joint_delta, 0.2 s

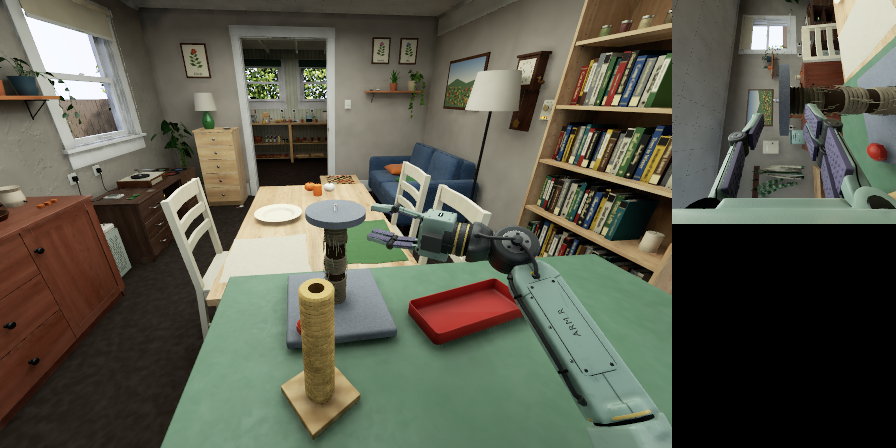R joints 64 76 -61 95 -37 54 38, 788 33 279, 30 95 0, 0 0 -100, 52. Torso joints 609. Base. Camera 246 18 522, 89 18 -42, 20 -98 0

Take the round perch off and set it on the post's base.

R487504495502494484504496 B500500500
